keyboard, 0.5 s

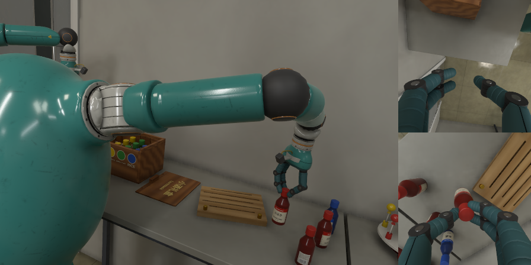R 311 385 770, -4 100 9, -54 -10 84, 11, tips 0 -14 145, 12 13 147, -12 14 147. L -505 271 1168, 1 100 0, -31 0 -95, 28, tips 0 23 145, 12 -22 147, -12 -22 146. Base. Camera 541, 4 29 96, 99 -12 0

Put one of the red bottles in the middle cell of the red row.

R> a96 r30 w61 e11 x11
